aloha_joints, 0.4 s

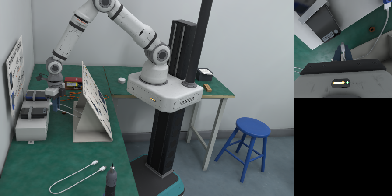R joints 20 47 104 2 30 35, 550 -178 111, -2 3 -100, -84 -54 0, 11. Torso joints 606. Base. Camera 1149 941 828, -67 -60 -44, -70 70 13
[0.357, 0.820, 1.824, 0.035, 0.529, 0.616, 0.10, 0.606, 0.000, 0.000, 0.000]

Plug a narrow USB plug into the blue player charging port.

[0.556, 0.781, 1.846, -0.009, 0.538, 0.198, 0.00, 0.606, 0.000, 0.000, 0.000]
